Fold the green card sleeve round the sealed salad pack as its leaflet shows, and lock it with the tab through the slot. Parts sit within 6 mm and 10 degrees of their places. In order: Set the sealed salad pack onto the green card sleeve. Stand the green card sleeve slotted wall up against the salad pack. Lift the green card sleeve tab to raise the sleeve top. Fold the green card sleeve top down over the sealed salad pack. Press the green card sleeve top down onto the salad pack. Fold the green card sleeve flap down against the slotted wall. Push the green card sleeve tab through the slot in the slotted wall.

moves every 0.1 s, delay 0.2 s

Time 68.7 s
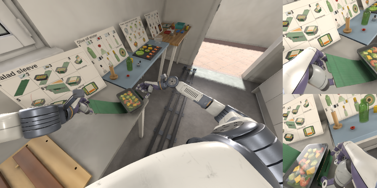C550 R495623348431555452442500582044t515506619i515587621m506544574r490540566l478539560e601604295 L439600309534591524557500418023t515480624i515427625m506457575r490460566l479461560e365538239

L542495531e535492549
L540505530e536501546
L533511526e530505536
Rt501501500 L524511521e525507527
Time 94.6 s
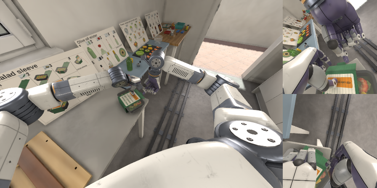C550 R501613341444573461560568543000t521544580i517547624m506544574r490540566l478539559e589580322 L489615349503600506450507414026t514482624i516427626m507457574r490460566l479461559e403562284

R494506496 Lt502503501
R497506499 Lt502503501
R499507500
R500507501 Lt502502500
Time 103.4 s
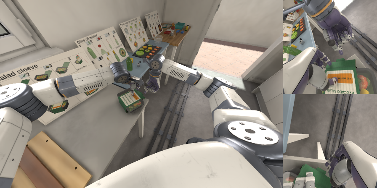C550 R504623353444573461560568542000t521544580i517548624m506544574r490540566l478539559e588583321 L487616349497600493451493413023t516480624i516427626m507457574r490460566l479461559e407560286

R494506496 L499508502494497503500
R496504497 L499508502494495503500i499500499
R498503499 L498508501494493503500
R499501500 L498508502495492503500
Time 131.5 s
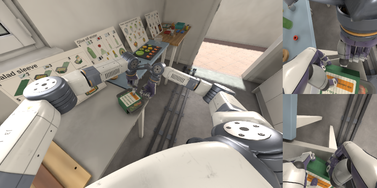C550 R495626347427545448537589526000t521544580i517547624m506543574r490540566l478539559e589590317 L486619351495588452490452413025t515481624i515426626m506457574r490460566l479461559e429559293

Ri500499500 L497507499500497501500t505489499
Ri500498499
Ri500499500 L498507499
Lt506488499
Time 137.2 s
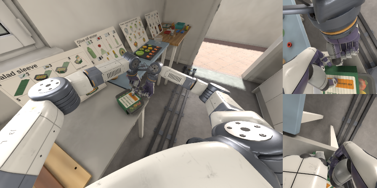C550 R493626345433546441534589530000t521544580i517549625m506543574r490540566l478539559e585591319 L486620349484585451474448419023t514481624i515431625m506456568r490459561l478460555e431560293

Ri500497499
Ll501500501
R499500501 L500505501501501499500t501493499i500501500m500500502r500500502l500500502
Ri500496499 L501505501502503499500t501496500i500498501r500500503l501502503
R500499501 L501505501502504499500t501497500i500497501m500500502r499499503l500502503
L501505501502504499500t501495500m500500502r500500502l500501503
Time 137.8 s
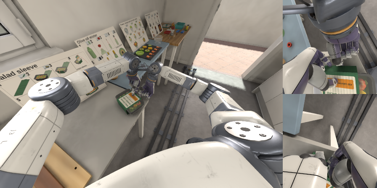C550 R493626345433546441534589530000t521544580i517548625m506543574r490540566l478539559e585590319 L486620349484586451474448419023t514482624i515431625m506456569r490459562l479460556e431560293

Lm500500502r500500502
R500500501i500497499 L500505500501501500500t501492500m500500502
Lt502490499m500500502r500501501
Lt502489499m500500502
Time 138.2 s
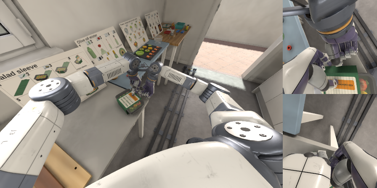C550 R493626346433546441534589530000t521544580i517547624m506543574r490540566l478539559e585590319 L487620350482586453469450419027t514485625i515428626m506456572r490459565l478461559e431560293

Ri500498499 Lt502488499
Lt502487499
Lt503486498
Ri500499500 Lt503485498
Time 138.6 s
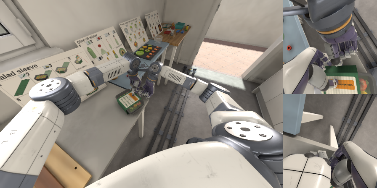C550 R493626346433546441534589530000t521544580i517547624m506543574r490540566l478539559e585590319 L487620350482586453470449419027t514484625i516428626m506456574r490460566l478461560e432560293

L499505501501498499500t503484498
R500501501501500499500 L499505501501495499500t503483498
R500502501502500498500i500499500 L499505502501493499500t503483497
R500502501502500498500 L499506502501493500500t503483497
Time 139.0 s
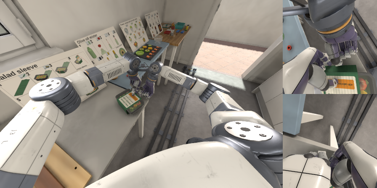C550 R493626346433546441534589530000t521544580i517547624m506543574r490540566l478539559e585590319 L487620350482586453470449419026t514483625i516428626m506456574r490460566l478461560e432560293

L499506502501493500500t504483497
R499501500500500499500i499500500 L499506502501494500500
Ri499500500 L499506501501496499500t504483497
L499507501
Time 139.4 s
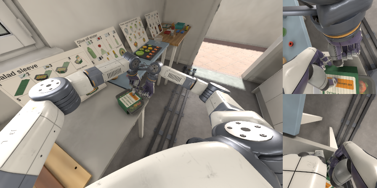C550 R494627346434548443536588532000t521544580i517547624m506543574r490540566l478539559e585590320 L487619350487586451478449417023t514480624i516428626m506456574r490460566l478461560e432560293

hold
Lt505483497
Lt505482497
L499507500501499500500t502491499i500504499
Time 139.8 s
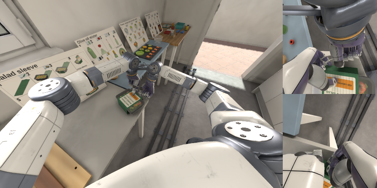C550 R494627346434549443537587532000t521544580i517548624m506543574r490540566l478539559e585590320 L487619351489586451480449416023t514480624i516428626m506456574r490460566l478461560e431560293

L499506500501498500500t501490498i500508498m500500498r500500498l501499498
L499506500501497500500m500500497r500500497
Ri500501500 L499506500501496500500t502490499m500500497r500500497l501500497
L498505500500495500500m500500497r500500497l500500498
R500501501i500501500 L498505500500494500500m500500497r500499498l500500498e499499501
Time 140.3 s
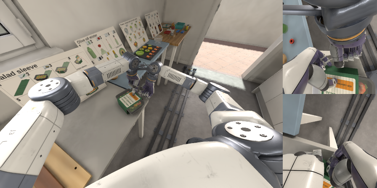C550 R493627346434549442537587532000t521544580i517547624m506543574r490540566l478539559e585590319 L487619350490586450482449416023t513482624i515430625m507456572r490460564l479460558e431560293

R500501501 L498505501500494500500
hold
L499504500
Ri499503501
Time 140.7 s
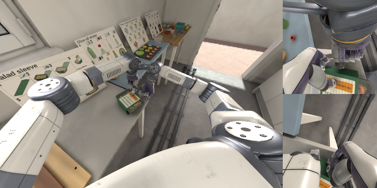C550 R493627346434549442537587532000t521544580i518546624m506543574r490540566l478539559e585590319 L486620350493586449488448415024t511483624i515432625m507456569r490459561l479460556e431560293

hold
Ri499503501 Lr500500499
R502500503 Ll500499499
R505501505
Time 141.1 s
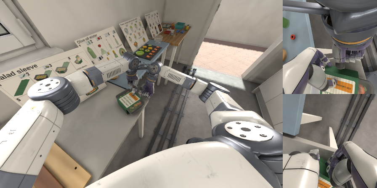C550 R493627346434549442537587532000t521544580i517548624m506543574r490540566l478539559e585590319 L486620350493585448489448415023t511483624i515432625m507456568r490459561l479460556e431560293

R510501509i500499500
R515501513499500501500
R522500520497500503500
R527500524496500504500
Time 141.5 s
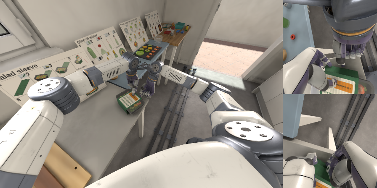C550 R496627348434549442537587532000t521544580i517548625m506543574r490540566l478539559e586590319 L486620350493585448489448415023t511482624i515432625m507456568r490459560l479460555e431560293

R528503525495500506500
R524509521493500509500
R517515516490500511500
R511520510489500513500
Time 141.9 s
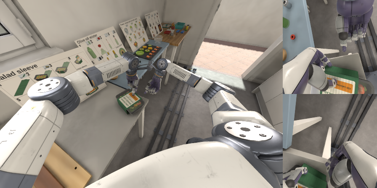C550 R506627357431540440530591527000t521544580i517548625m506543574r490540566l478539559e589588318 L486620350493585449489448415023t511482624i515432625m507456568r490459560l479460555e431560293

R506523506488500514500
R505524505488500514500
R504524505487500513500
R504524505487500514500
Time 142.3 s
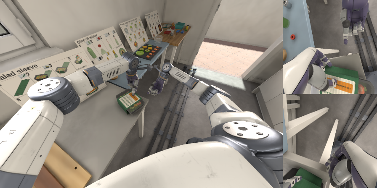C550 R510634360426517435513599511000t521544580i517548625m506543574r490540566l478539559e586593317 L486620350493585449489448415023t511482624i515432625m507456568r490459560l479460555e431560293

R503522503489500512500
R503518502491501510500
R501511502495500506500
hold
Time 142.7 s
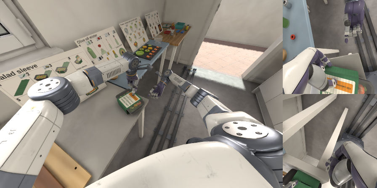C550 R512642362425493434495600495000t521544580i517548625m506543574r490540566l478539559e577599318 L486620350493585448489448415023t511482624i515432625m507456568r490459560l479460555e431560293

R500501501500500500500
hold
hold
R498493500503500496500
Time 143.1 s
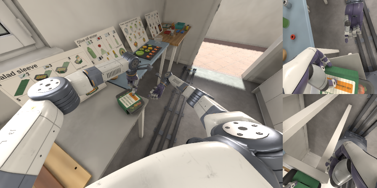C550 R512643362425488435491599492000t521544580i517548625m506543574r490540566l478539559e573600319 L486620350493585448489448415023t511482624i515432625m507456568r490459560l479460555e431560293

R497486499507500491500
R497480497511500488500e530486496
R496478496512500487500
R496477496512500486500
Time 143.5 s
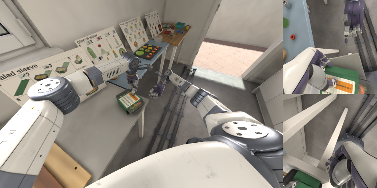C550 R512640362425498434499600498000t521544580i517548625m506543574r490540566l478539559e577599318 L486620350493585448489448415023t511482624i515432625m507456568r490459560l479460555e431560293

R495476497513500486500
R495477497513500486500
R494478495512500486500
R489484491510500488500
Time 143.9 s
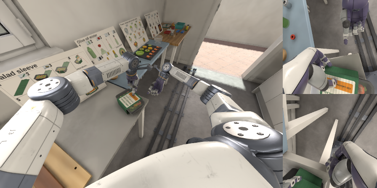C550 R510632360427524436518597516000t521544580i517548625m506543574r490540566l478539559e587592317 L486620350493585448489448415023t511482624i515432625m507456568r490459560l479460555e431560293

R483490485508500490500
R476497480507500492500
R474500478506500493500
R477501481504500495500
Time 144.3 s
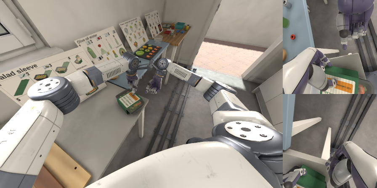C550 R505626356432544441533590529000t521544580i517548625m506543574r490540566l478539559e589587318 L486620350493585448489448415023t511482624i515432625m507456568r490459560l479460555e431560293

R482501486502500497500
R488501490
R491501493
R493501494
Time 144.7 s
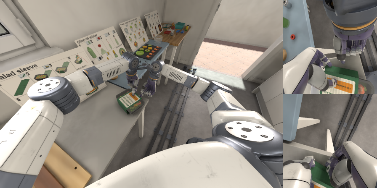C550 R497627349435551444539586534000t521544580i517548625m506543574r490540566l478539559e587588320 L486620350493585448489448415023t511482624i515432625m507456568r490459560l479460555e431560293

R494501495
R496500497
R497499498499500501500
R498499499498500502500
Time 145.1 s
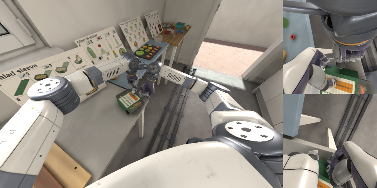C550 R494627346435551444539586533000t521544580i517548625m506543574r490540566l478539559e585589320 L486620350493585448489448415023t511482624i515432625m507456568r490459560l479460555e431560293

R499499500498500503500
R500498501i500499500
R500498501498499502500
R500498500498500502500
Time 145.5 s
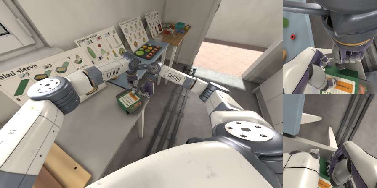C550 R493626346434549443537587532000t521544580i517549625m506543574r490540566l478539559e585590320 L486620350493585448489448415023t511483624i515432625m507456568r490459560l479460555e431560293

R499499500498500502500
Ri500498499
hold
hold
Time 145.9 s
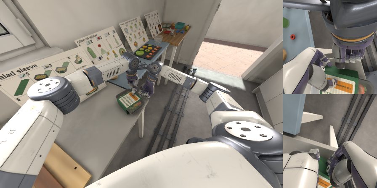C550 R493626345433546442535589530000t521544580i517550625m506543574r490540566l478539559e585590319 L486620350493585448489448415023t511483624i515432625m507456568r490459560l479460555e431560293

Ri501497499
hold
hold
R500499500i500497499
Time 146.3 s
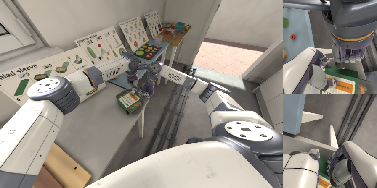C550 R493626345433545441534589530000t521544580i517549625m506543574r490540566l478539559e585590319 L486620350493585448489448415024t511483624i515432625m507456568r490459560l479460555e431560293

R500498500
Ri500498499
R499498500i500497499
hold
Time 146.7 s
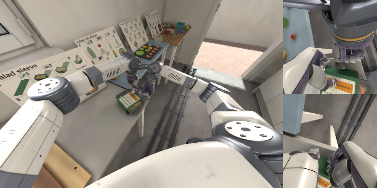C550 R493625345433545441534589530000t521544580i517549625m506543574r490540566l478539559e585590319 L486620350493585448489448415024t511483625i515432625m507456568r490459560l479460555e431560293

Ri501495498
R500499500
hold
Ri501494498
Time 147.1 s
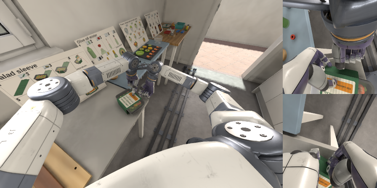C550 R493625345433546441534589530000t521544580i517550625m506543574r490540566l478539559e585590319 L486620350493585448489448415024t511483625i515432625m507456568r490459560l479460555e431560293

hold
R500500501i501494498 L499504499m500500501r500500501l500501501
R500502501 L499504497
L499504497500499500500
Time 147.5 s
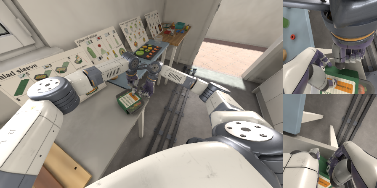C550 R493625345433545441534589530000t521544580i517550625m506543574r490540566l478539559e585590319 L486620350493585448489448415024t511483625i515432625m507456568r490459560l479460555e431560293

R500502501 L499504497m500500501r499500501l501500501
L499504497500497500500
R501501501 L499504498500496500500
L499504499499496500500
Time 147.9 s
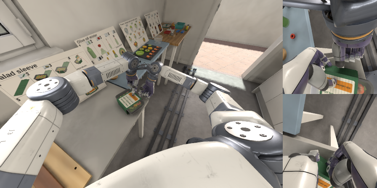C550 R493626346433545441534589530000t521544580i517547624m506543574r490540566l478539559e585590319 L486619350494585448490448416023t511481624i515431625m507456570r490459562l479460556e431560293

L500504499499496500500
Ri500498499 L500504499
hold
hold
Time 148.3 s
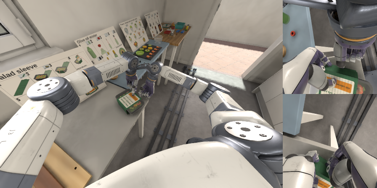C550 R493626346433545441534589530000t521544580i518546624m506543574r490540566l478539559e585590319 L486619349496584446494446416022t511481624i515431625m507456570r490459562l479460556e431560293

R502500502501500499500 L500504499
R504500504502500498500i500499499
R506499504502500498500
R506497504502500497500i499503501 L501505500
R505495502503500497500i499504502
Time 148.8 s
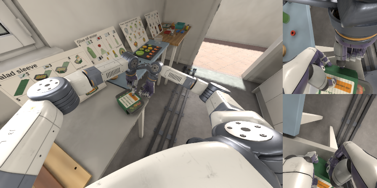C550 R494626346434547442535588531000t521543580i518545623m506543574r490540566l478539559e586590319 L486619349496584446494446416022t511480624i515431625m507456570r490459562l479460556e431560293

R503493501503500497500
R500495499502500498500i500502501
R498497498501500498500 L501505500
R497499497
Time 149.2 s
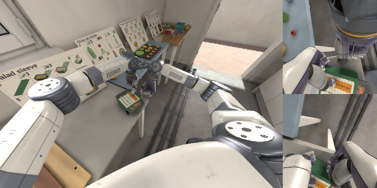C550 R496625347435552444539586534000t521544580i517547624m506543574r490540566l478539559e587588320 L486620350496584446494446416022t511481624i515431625m507456570r490459562l479460556e431560293

R497499498
R497500499 L501505499
R498500499
R498500498
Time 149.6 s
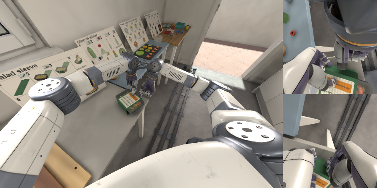C550 R495624346436553444540585535000t521544580i518547624m506543574r490540566l478539559e586588320 L486620350496584446494446416022t511481624i515431625m507456570r490459562l479460556e432560293

R498500498
R498500498
R497501498
Ri499501500
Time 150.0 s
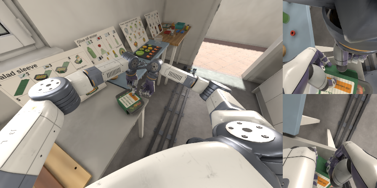C550 R495623346436553444540585535000t521544580i518547624m506543574r490540566l478539559e586588320 L486620350496584446494446416022t510481624i515431625m507456570r490459562l479460556e432560293

R498501499
R498500499
Ri499502501
hold
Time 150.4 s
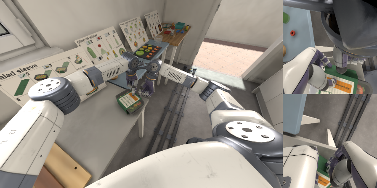C550 R494624345436553444540585535000t521544580i517547624m506543574r490540566l478539559e585588320 L486620350496584446494446416020t510481624i516435624m507456570r490459562l479460556e432560293

hold
hold
Ri500499500
hold
hold
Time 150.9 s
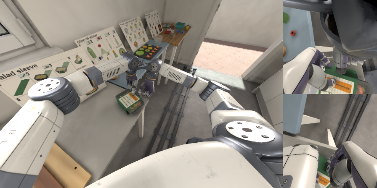C550 R494623345436553444540585535000t521544580i517549625m506543574r490540566l478539559e585588321 L486620350496584446494446416020t510481624i516436624m507456570r490459562l479460556e431560293

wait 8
R503501503i500499500 L501505500t505490499m500500501
R507500508500500500500e503494501 L502505500t505493500i500498501m500500502r500500502l500500501
R512498514502500498500 L502504501t505496500i500494501l500500502
R517494518504500495500 L503503501t505498500i500492501m500500502r500501503
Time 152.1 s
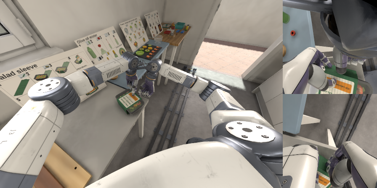C550 R494623345436553444540585535000t521544580i517548625m506543574r490540566l478539559e585588320 L486620350496584446494446416020t510481624i516436624m507457570r490459562l479460556e432560293

R523487522507500492500i500501500 L503500502i499494501m500500502r500500502l500500502
R526477524510500489500 L503495501t506496500m499500502r500500502
R526466523512500487500 L502488501t506495500
R523459520512500486500 L501481501m500500501
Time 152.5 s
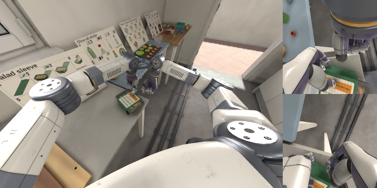C550 R501621352440560447545580539000t521544580i517547624m506543574r490540566l478539559e587584321 L487620350496584446494446416025t511483624i515428625m507457573r490460565l478460558e432560293

R520460518511500487500e499469510 L499473499502500500500t500499500
R516467514509500489500e501467508 L496468495504501500500t498501500
R509481508506500493500e502477504 L489465484507502499500e465477493
R503493503 L483464474510503499500
